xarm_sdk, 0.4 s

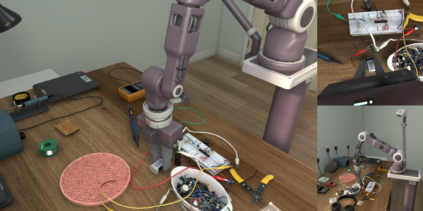R 479 -74 21, -9 -1 -100, -15 99 0, 25. Camera 856 364 563, -54 -65 -53, -77 64 1
arm.set_servo_cartesian([479.4, -74.0, 20.7, -180.0, -5.0, -171.3])
arm.set_gripper_position(192)

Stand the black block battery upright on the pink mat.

arm.set_servo_cartesian([493.0, -85.7, 78.5, -179.9, -4.9, -184.8])
arm.set_gripper_position(3)
